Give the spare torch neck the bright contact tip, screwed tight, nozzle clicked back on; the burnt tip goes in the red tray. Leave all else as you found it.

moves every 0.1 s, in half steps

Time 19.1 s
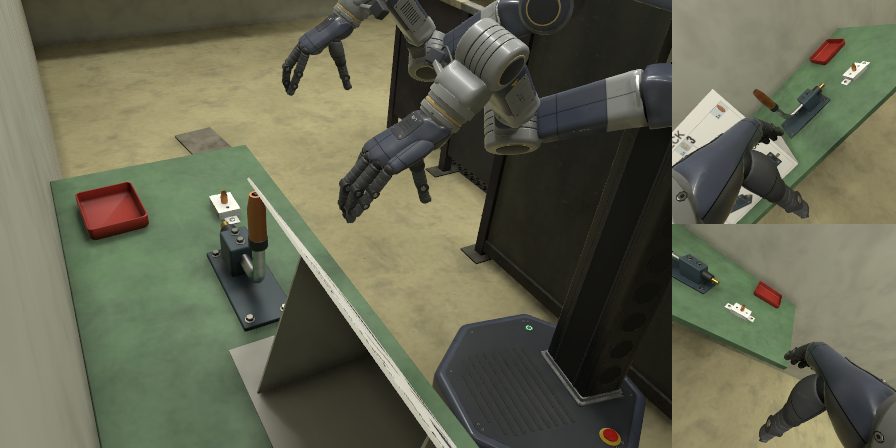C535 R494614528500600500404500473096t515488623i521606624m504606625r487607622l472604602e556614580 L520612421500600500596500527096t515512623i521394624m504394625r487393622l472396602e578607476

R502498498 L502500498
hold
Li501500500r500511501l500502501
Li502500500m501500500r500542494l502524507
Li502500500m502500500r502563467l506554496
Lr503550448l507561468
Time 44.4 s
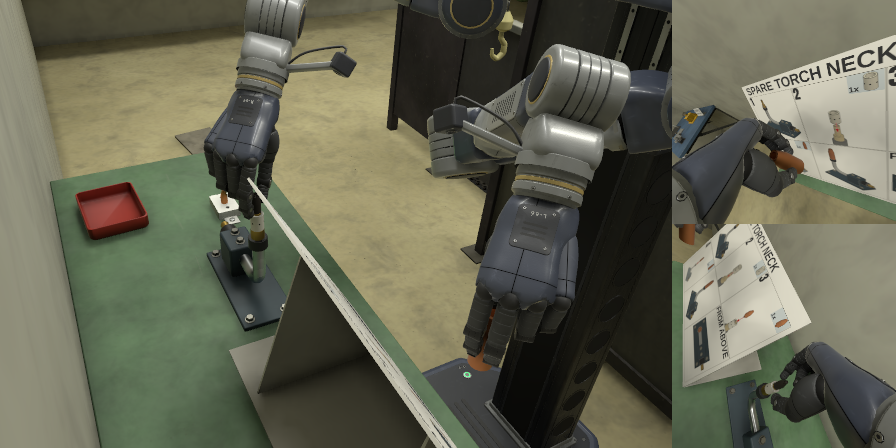C535 R476606409500600500469500405012t516527624i515567625m506543570r490540565l478539557e485542511 L538601346500600500540500592017t517470624i524438626m506439626r490457556l478458551e546594431

R503498499500576500500m500500502e487514467
R501498498500582500500m500500502l501500501
R503498499500594500500
R503498499500604500500m500501502e491478398
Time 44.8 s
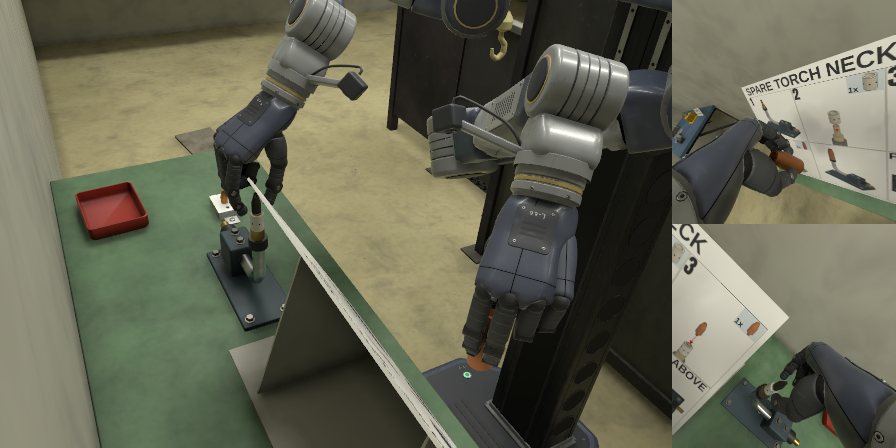C535 R476606409500600500421500439012t516527624i515567625m506542572r490540566l479539559e483543500 L538601346500600500540500592017t516470624i524438626m506439626r490457556l478458551e546594431

R503498499501608503500
R503498499502610501500e503496386
R504500500503610499500
R504500501503610499500e521492394
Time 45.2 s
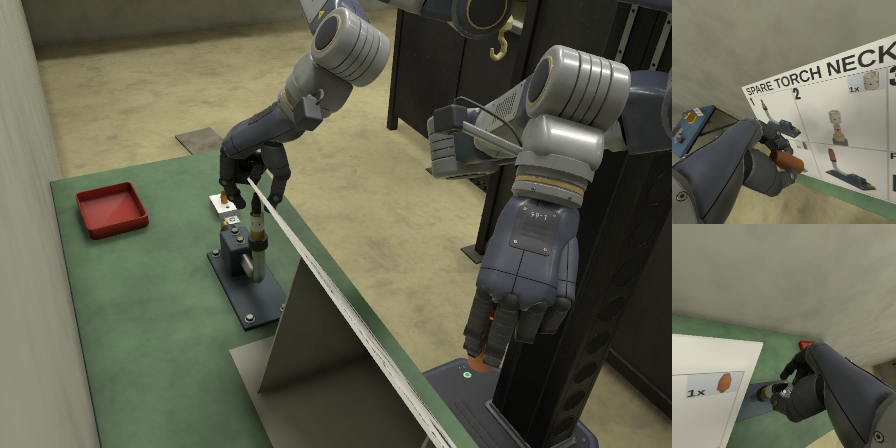C535 R476606408500600499403500525012t516527624i515567625m506543574r490540566l479539559e483542477 L538601346500600500540500592017t516470624i524438626m506439626r490457556l478458551e546594431

R506500502503610499500e532470403
R506496502502606501500e536468415
R504496500502590501500e533480435
R503498499500570500500t499503500i500496500e523492455
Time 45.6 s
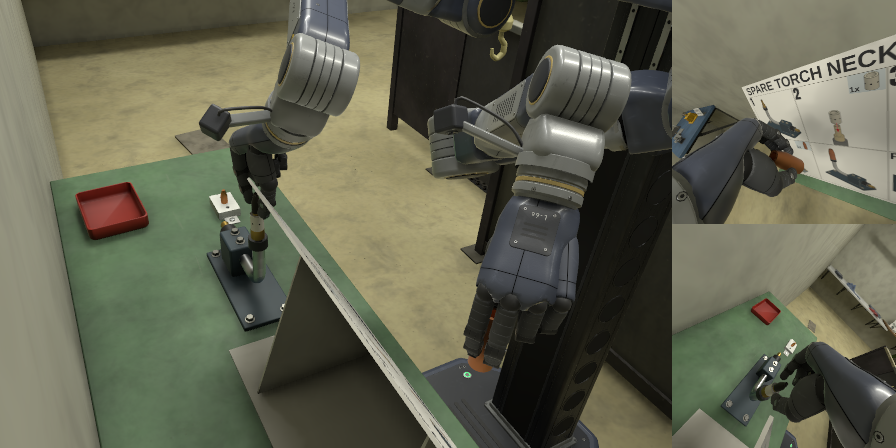C535 R476606409499600500442500582012t516527624i515567625m506543574r490540566l479539559e491536459 L538601346500600500540500592017t516470624i524438626m506439626r490457556l478458551e546594431

R502498501500548500500
R501498503500530500500t500503500i501495500e506504485
Rt500503500i500495500
Ri500496500 Lt500485496
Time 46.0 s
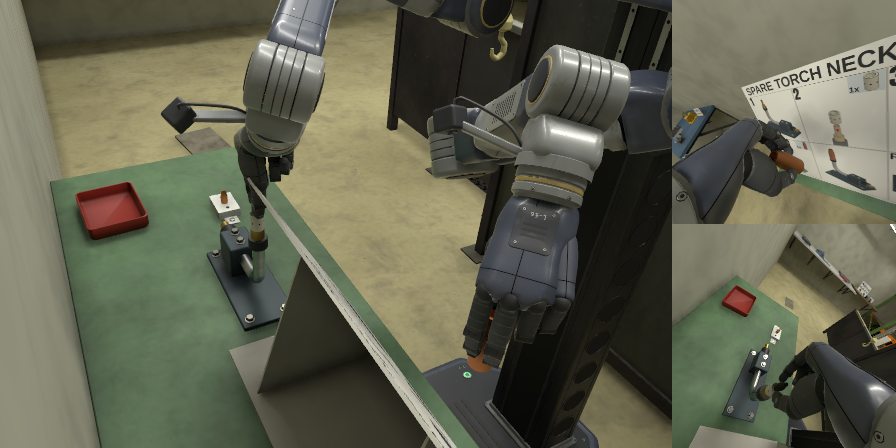C535 R476606409499600500472500596007t515531624i516562625m506543574r490540566l479539559e493536456 L538601346500600500540500592017t516470624i524438626m506439626r490457556l478458551e546594431

R502500501500500500500t500503500i500495500
R502500501t500503500i501495500
Rt500503501i500499500
R502500501500492500500t500499500i500497499
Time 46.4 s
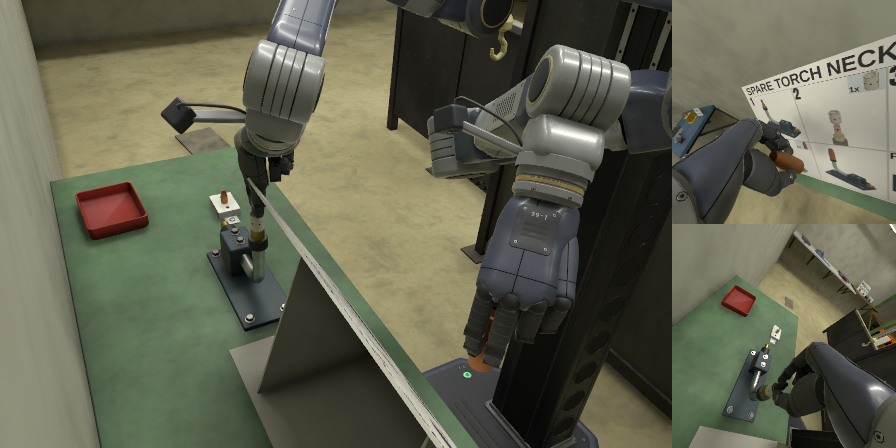C535 R476606409499600500472500596002t515533624i516558626m506543574r490540566l479539559e493536455 L538601346500600500540500592017t515470624i524438626m506439626r490457556l478458551e546594431

R502500501500464500500t500504498i501493497m500500499r500500499l500500499
R502498501500434500500t501509497i502488496m500500497r500500497l500500497e499472525
R502498501500410500500t501512496i502486495
R502498501500396500500m500500497r500500497l501500497e484478565
